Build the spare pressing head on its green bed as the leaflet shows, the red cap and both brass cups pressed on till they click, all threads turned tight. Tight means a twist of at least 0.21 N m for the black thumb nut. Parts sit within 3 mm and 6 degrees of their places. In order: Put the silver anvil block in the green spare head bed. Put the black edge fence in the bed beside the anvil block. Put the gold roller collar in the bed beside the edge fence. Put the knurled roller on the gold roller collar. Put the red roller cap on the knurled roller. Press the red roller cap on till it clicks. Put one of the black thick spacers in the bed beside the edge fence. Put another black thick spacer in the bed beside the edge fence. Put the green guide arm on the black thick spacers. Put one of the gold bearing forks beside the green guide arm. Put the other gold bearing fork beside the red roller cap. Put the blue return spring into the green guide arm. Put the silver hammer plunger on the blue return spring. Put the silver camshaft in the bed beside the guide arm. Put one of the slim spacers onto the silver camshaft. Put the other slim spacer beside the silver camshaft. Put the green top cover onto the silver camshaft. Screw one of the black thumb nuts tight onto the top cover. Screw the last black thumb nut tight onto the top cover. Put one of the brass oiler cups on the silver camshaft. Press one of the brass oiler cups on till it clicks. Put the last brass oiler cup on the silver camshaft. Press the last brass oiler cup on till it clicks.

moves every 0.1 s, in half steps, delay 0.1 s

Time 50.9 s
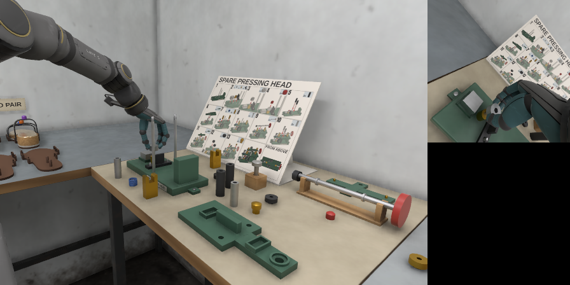C515 R459557450501600497576502565018t514524604i518555604m503554605e422490359

R502510499
R502510499
R502512499
R502512499
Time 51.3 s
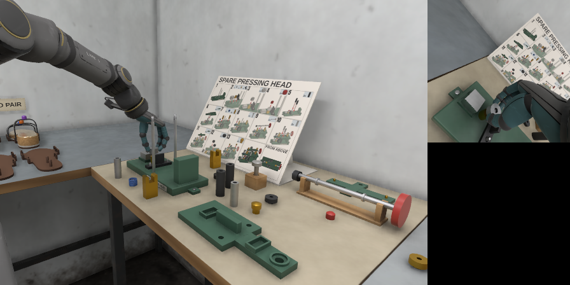C515 R459559450501600497576502565018t514524604i518555604m503554605e422491359

R502512499
R502512499
hold
hold
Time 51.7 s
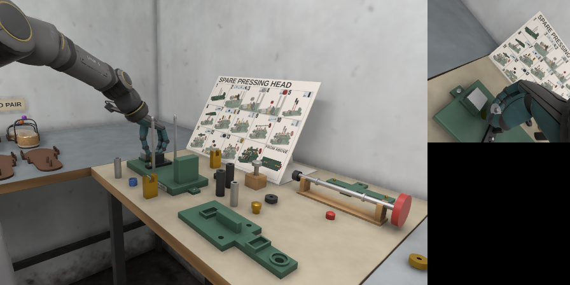C515 R459562450501600497576502565018t514524604i518555604m503554605e421492359

hold
Rt499501500i500501501m501500500
R502498499t499500500i500500501m500500501
Rt500499500i500500499m500501500
R502494499i500501499
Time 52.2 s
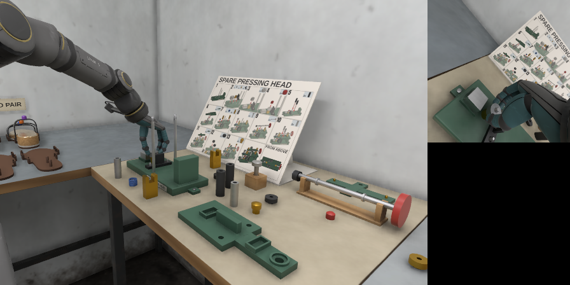C515 R459562450501600497576502565021t514522605i518556605m503555606e421492359

R502472499t500499499i500502499m500501499
R502444499t500498500i500503501m500502500
R505406497500502500500t500494500i500506501m500507500
R510376494500504500500
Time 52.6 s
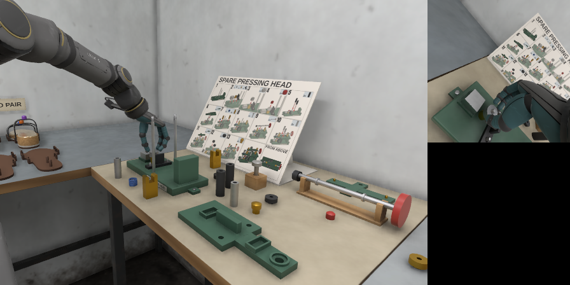C515 R459556450501600497576502565024t514521604i518558605m503557605e422489358

R525362483500506500500t499496500
R544364472500506500500
R573386454500508500500i500501500
R597414440500508500500
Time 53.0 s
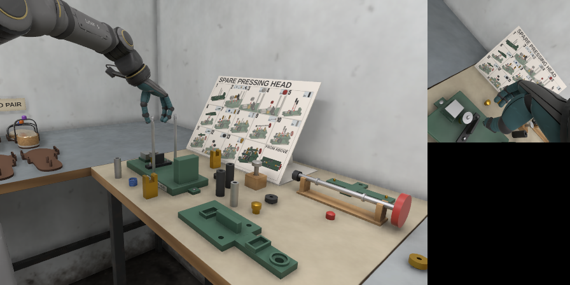C515 R463535448501600497578501562034t513516604i518562605m503563605e424484354

R615454427500508500500
R623484422500508500500
R628510422500508500500
R628522422503508501500
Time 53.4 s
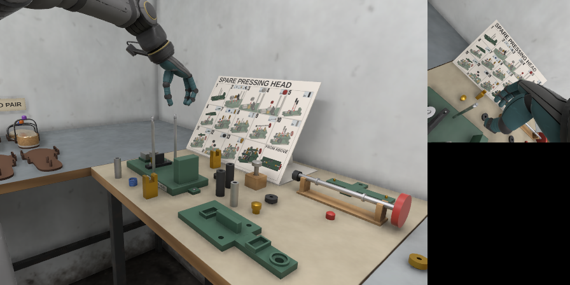C515 R482524436500600497581501558034t513516604i518563605m503563605e431476348

R630528421503506501500
R627528420502506499500
R628528422500506500500
R628528422500508500500
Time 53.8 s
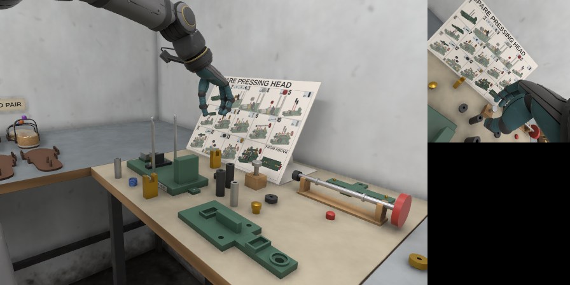C515 R505528422500600498584501555034t513516604i518563605m503563605e439473342

R630528421500508500500
R627530420502508499500
R627530420502508499500
R625534421502508499500
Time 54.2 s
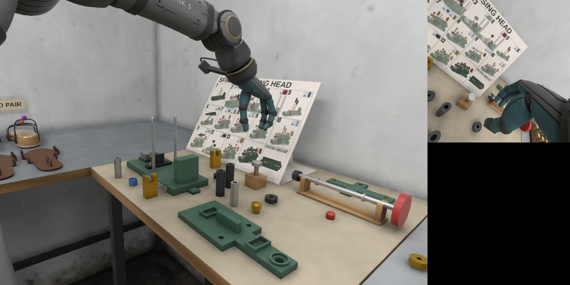C515 R528533408500600499586501551034t513516604i518563605m503563605e450476340

R624540424502508499500
R619554427502508499500
R607574434500506500500
R594592442500506500500
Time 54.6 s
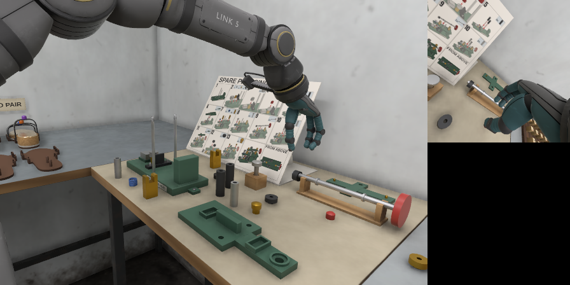C515 R550541394500600500588500547034t513516604i518563605m503563605e463483337

R564598459502506499500
R537590476502506499500
R514558492
R505528497
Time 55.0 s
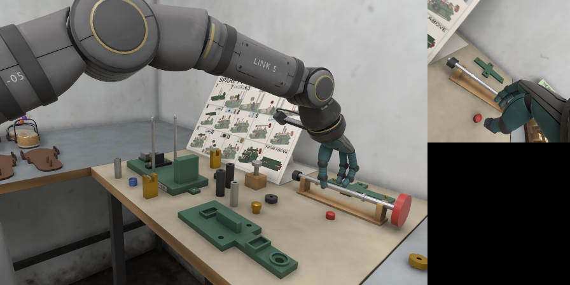C515 R563558386500600500590501543034t513516604i518563605m503563605e473495336

hold
hold
hold
hold
R498520501
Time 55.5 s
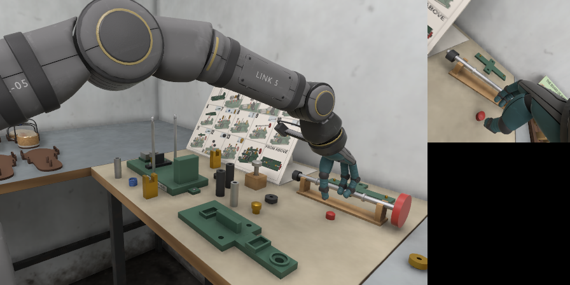C515 R564561386500600500590500543034t513516604i518563605m503563605e474497336

R498540501
R498554501
R500550500
R499536498
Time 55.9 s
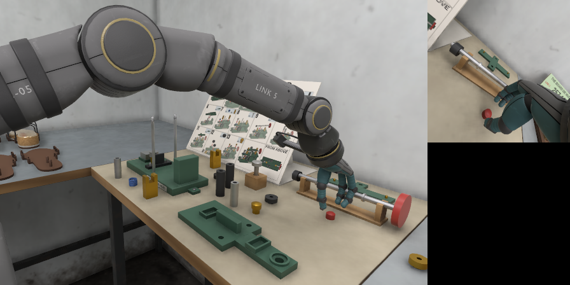C515 R564568386500600500590500543034t513516604i518563605m503563605e474499337

R499522498
R500510500
hold
hold
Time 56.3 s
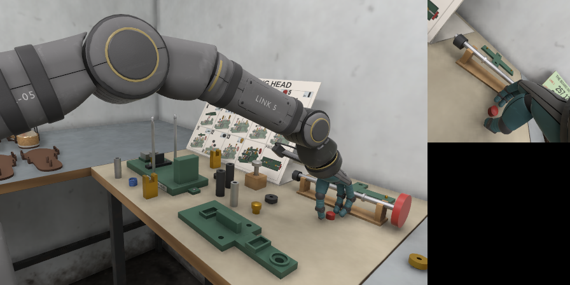C515 R563572386500600500590500543034t513516604i518563605m503563605e475501337

hold
Rt501506500i500494500m500494500
Rt501511500i500488500m500487500
hold
hold
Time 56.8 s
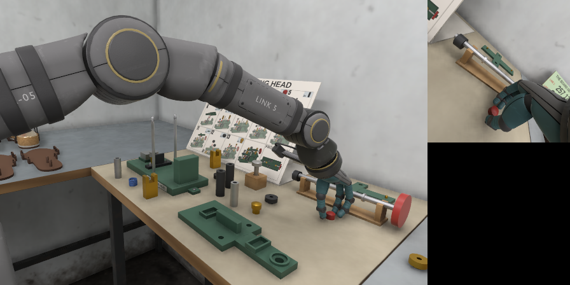C515 R564572386500600500590500543020t514523604i518555606m503555605e475501337

Rt500503500
Rt500504500
Rt500506500i499498500m501498500
Rt500507499m501497499
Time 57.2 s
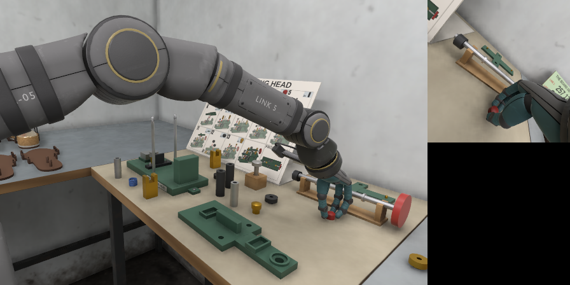C515 R564572386500600500590500543013t514526605i518552606m503551605e475501337

Rt499508498i499496499m501496499
hold
Rt499508497i500495498m500495498
hold
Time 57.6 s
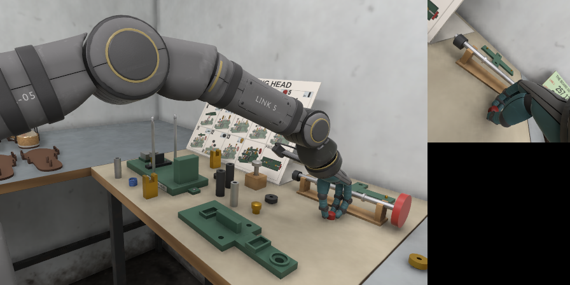C515 R564572386500600500590500543012t514527605i517552606m504551606e475501337

hold
R499480498
R497460499
R491434505500498500500
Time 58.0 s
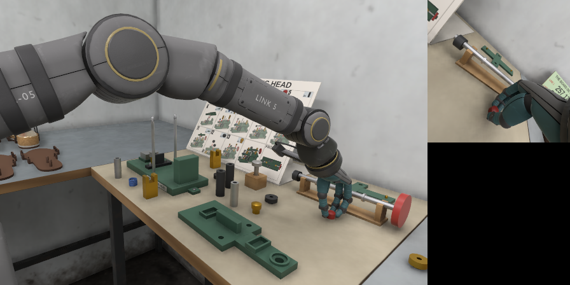C515 R563571386500600500590500543011t514527605i518551605m504550606e475501337

R479418512500496500500
R455404527500494500500e456436508
R430402542500494500500
R407412555500492500500
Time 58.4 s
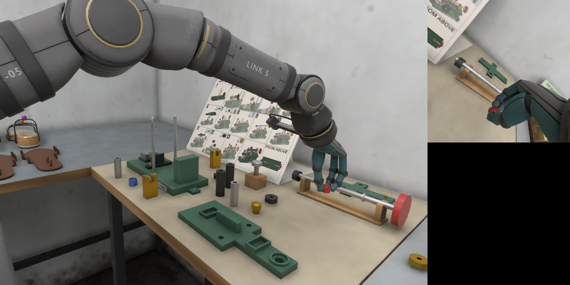C515 R558556389500600500589500545011t514527605i518551605m504550606e471493337

R395426562500492500500
R387442567
R384452571500494500500
R382460572499494503500
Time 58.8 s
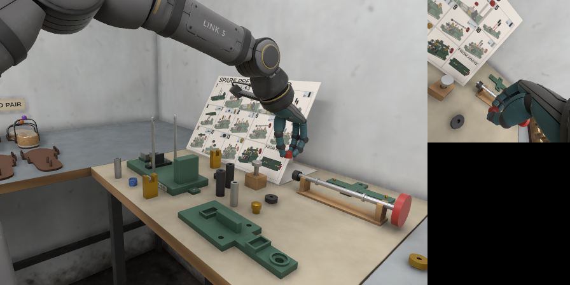C515 R539543401501600500587499549011t514527605i518551605m504550606e457480340

R382460572499492503500
R382460572501492502500
R381462571500492500500
R382462572500494500500
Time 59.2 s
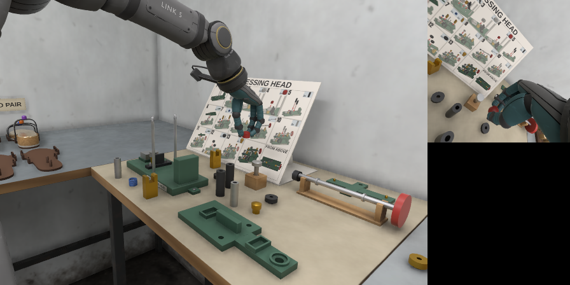C515 R518536414500600500585500553011t514527605i518551605m504550606e445475342

R382462572498494501500
R382462572500494500500
R382462572500492500500
R381466571500492500500
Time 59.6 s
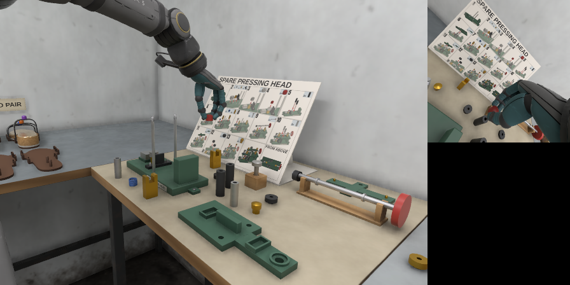C515 R496529427500600500583500556011t514527605i518551605m504550606e435473344

R381472571501492502500
R382490572501494502500
R386514570500494500500
R400554562500494500500
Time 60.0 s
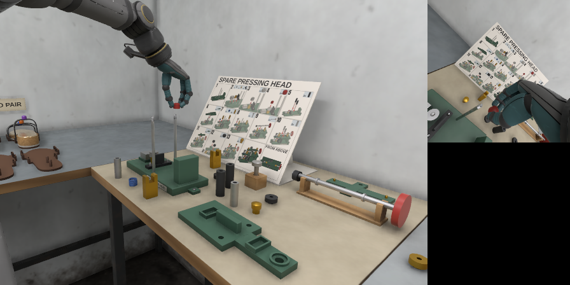C515 R474525441500600500580500560011t514527605i518551605m504550606e428476348

R419588551500492500500
R445614533501492502500
R467622519501492502500
R484606507
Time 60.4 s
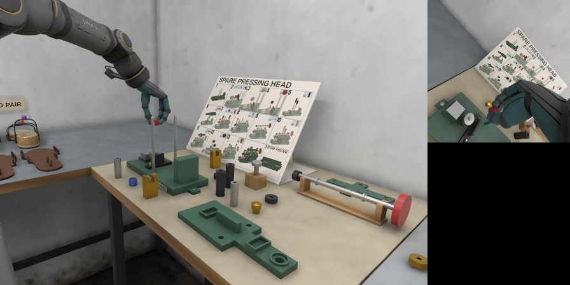C515 R460541449500600500578500563011t514527605i518551605m504550606e423483354

R495580503
R500544500
hold
hold
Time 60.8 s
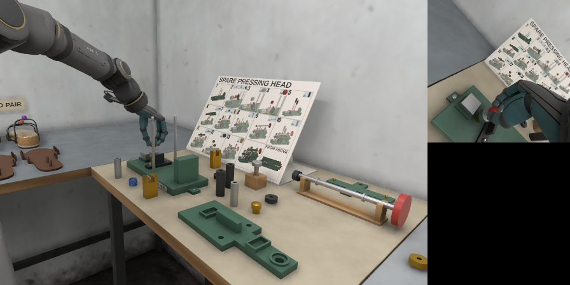C515 R459555450500600500576500564011t514527605i518551605m504550606e421488357

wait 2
R503500498
R503504498
R503508498
R502508499
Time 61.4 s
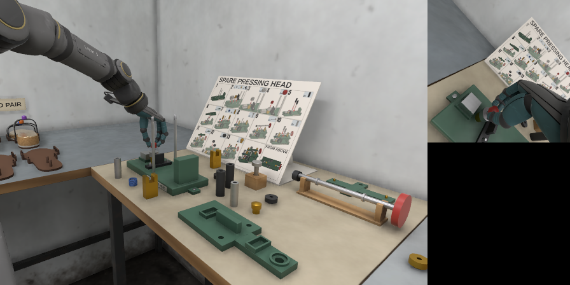C515 R459556450500600500576500564011t514527605i518551605m504550606e421488357

R502508499
R502506499
R502508499
R502508499
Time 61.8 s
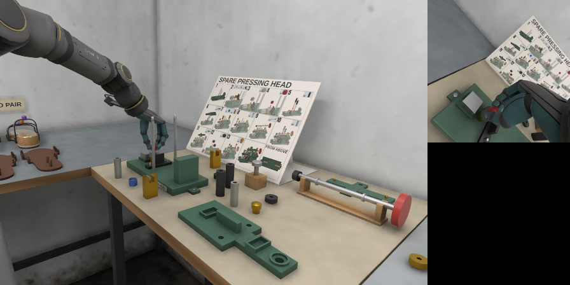C515 R459557450500600500576500564011t514527605i518551605m504550606e421489358

hold
hold
hold
hold
hold
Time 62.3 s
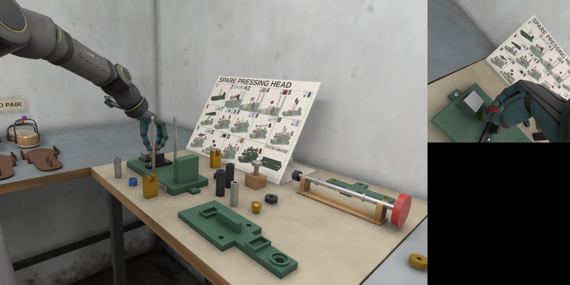C515 R459558450500600500576500564011t514527605i518551605m504550605e421489358

R503500498
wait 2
R503502498t499501500i500500501m499500500
Rt499500500i500499500m500501500
Rt500499500i500501500
R502502499t500499500i500501499m501502500
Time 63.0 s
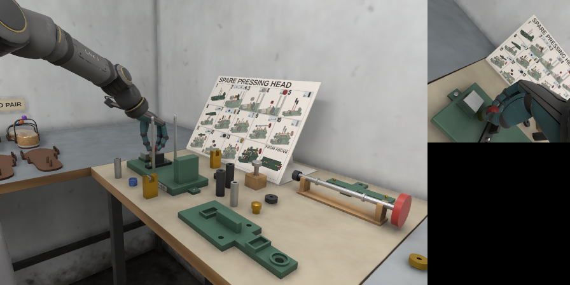C515 R459558450500600500576500564013t514525605i518552606m503550605e421489358

Rt500498500i500503500m500503500
Rt500498500i500503500m500503500
Rt500492499i500508500m500509500
R500494500t499488500i500513500m500514500
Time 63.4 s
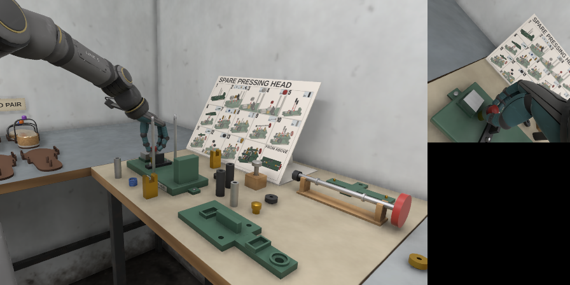C515 R459559450500600500577500564018t514523605i518554605m504553605e421489358

R503482501i500511500
R507470503t499494500m500507500
R518470510
R528478520
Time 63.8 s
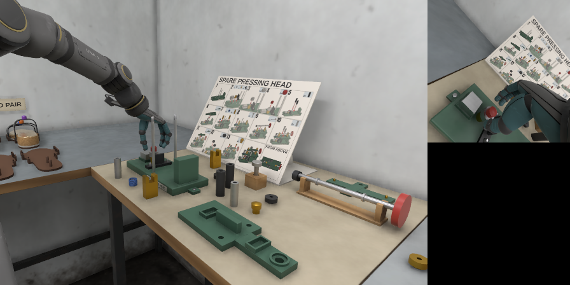C515 R459556450500600500576500564041t513513605i518566605m504566605e421489358

R531490521
R526500517
R514502508
hold
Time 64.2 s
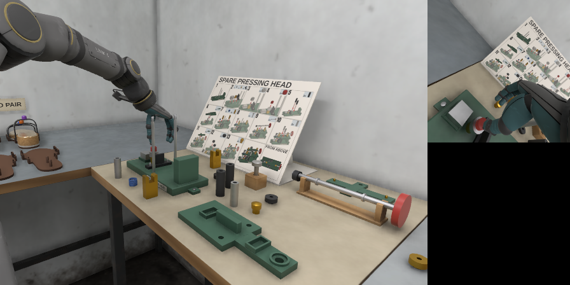C515 R464554454500600500577500564042t513512605i518567605m504567605e426492360

hold
hold
R502504499
R500510500
R500516500
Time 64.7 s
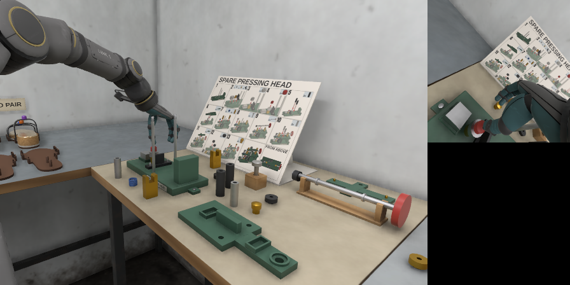C515 R465554454500600500576500564042t513512605i518567605m504567605e426493360

R500518500
R502524499
R502530499
R503530498499500498500t501501500
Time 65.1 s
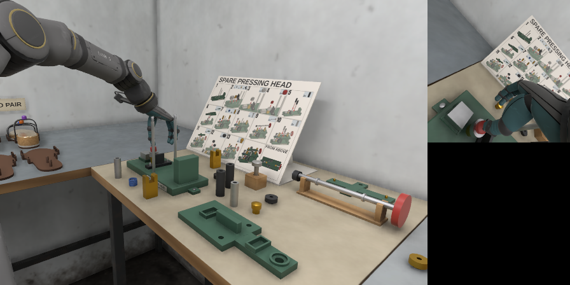C515 R464555454499600501576500565043t512511604i518567605m504567605e426494361

hold
hold
R503528501t501501501
hold
